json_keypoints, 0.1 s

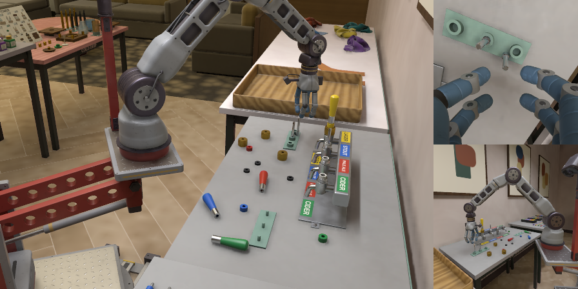R 915 47 103, 1 0 -100, 21 98 0, 33, tips 18 -24 147, 18 25 147, -18 25 146, -18 -24 147. Base. Camera 130 -1254 700, 29 85 -45, 95 -31 2
{"arm": {"points": [914.3, 47.4, 223.0, 909.7, 21.1, 103.0, 921.0, 73.0, 103.0], "thumb": [18.4, -24.5, 146.5], "index": [18.4, 24.6, 146.7], "middle": [-18.4, 24.6, 146.3], "ring": [-18.4, -24.4, 146.9]}, "base": [0.0, 0.0, 0.000]}

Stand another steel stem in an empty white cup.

{"arm": {"points": [914.3, 47.5, 202.0, 910.7, 25.7, 82.0, 920.0, 68.5, 82.0], "thumb": [18.4, -19.9, 146.5], "index": [18.4, 20.0, 146.7], "middle": [-18.4, 20.9, 146.3], "ring": [-18.4, -18.8, 146.9]}}
